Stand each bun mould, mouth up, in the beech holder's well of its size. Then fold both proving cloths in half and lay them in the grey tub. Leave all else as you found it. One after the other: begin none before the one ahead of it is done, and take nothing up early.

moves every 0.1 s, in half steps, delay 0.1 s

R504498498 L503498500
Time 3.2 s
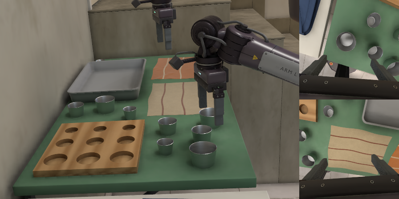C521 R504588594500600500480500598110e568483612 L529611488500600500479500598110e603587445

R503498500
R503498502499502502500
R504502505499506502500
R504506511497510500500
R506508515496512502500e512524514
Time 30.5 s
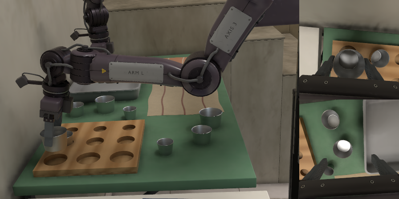C521 R449612593500600500507500600110e511522626 L422624494478598501505501600071e523576474

L500528497
L504520498
L504512498
L501506498
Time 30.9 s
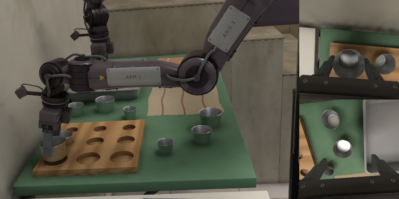C521 R449612593500600500507500600110e511522626 L421630494478598501505500600071e522576473

hold
hold
L504496498
hold
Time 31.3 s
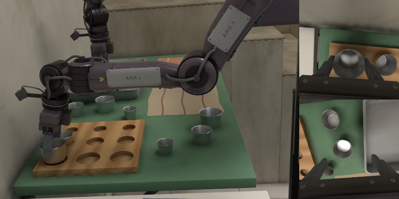C521 R449612593500600500507500600110e511522626 L421631494478598501505500600071e522576473

hold
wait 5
L502500497
L502504497
L502508497
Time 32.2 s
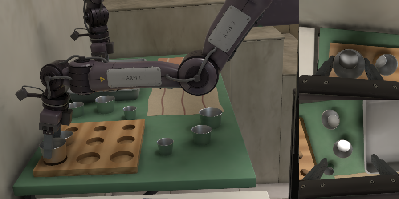C521 R449612593500600500507500600110e511522626 L421631493478598501505501600071e522576473

L502508497
L501508498
L503510500
L504510498
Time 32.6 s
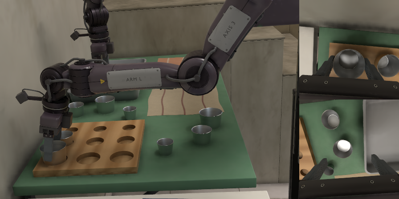C521 R449612593500600500507500600110e511522626 L421633493478598501505501600071e522576473

L502508497501502498500
L502506497
hold
L504504498
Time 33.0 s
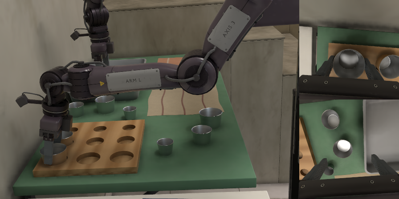C521 R449612593500600500507500600110e511522626 L421635493479598502506500600071e522576473

hold
hold
L503498500
hold
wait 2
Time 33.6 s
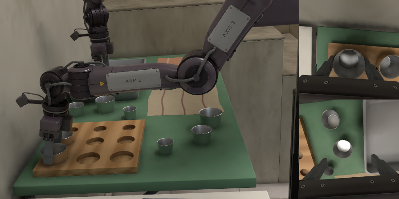C521 R449612593500600500507500600110e511522626 L421635493479598501506500600071e522576473

hold
hold
L504498498500500500517
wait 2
L501498498
hold
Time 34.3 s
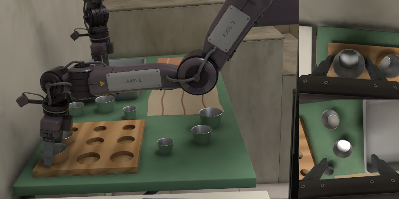C521 R449612593500600500507500600110e511522626 L421635493479598501506500600088e522576473

hold
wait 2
L503490500
L503480500
L504468498
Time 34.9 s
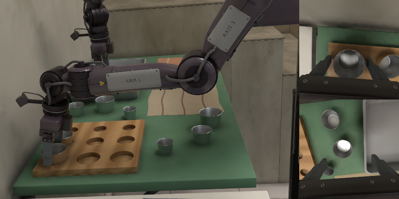C521 R449612593500600500507500600110e511522626 L421634493479598501506500600088e522576473

L507458498
L520454500
L540456503500500500497
L565470504
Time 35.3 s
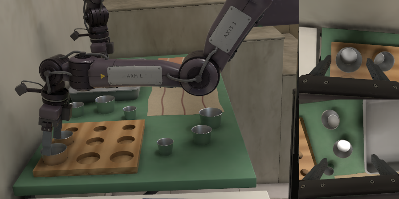C521 R449612593500600500507500600110e511522626 L423626493479598501506500600088e524577473

L582490507
L590500508500500500500
L592500507500498500497
L591500506
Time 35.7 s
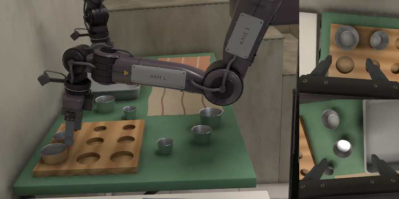C521 R449612593500600500507500600110e511522626 L439622495478598501506500600085e538584472

L590502508500500500497
L590502508
L590500508
L590500508
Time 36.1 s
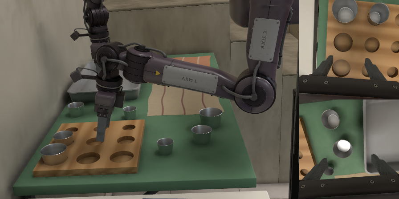C521 R449612593500600500507500600110e511522626 L462622497477597501506500600079e560588465

L590500508501500498497
L590500508
L588500507500500500496
L584502506
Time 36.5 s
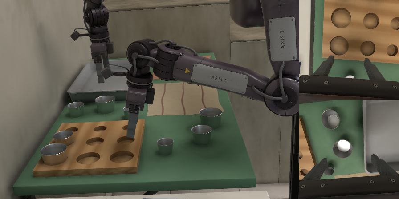C521 R449612593500600500507500600110e511522626 L482622499478597501506500600072e574586456

L576506505
L559520505
L540536503
L522544501
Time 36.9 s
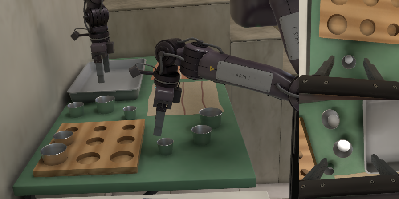C521 R449612593500600500507500600110e511522626 L496625500477597501505500600072e581582444

L506544499
L503538500
L503528500
L501520498
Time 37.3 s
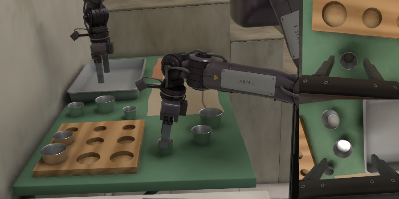C521 R449612593500600500507500600110e511522626 L498635501478598501506500600072e581582443

L501514498
hold
hold
hold
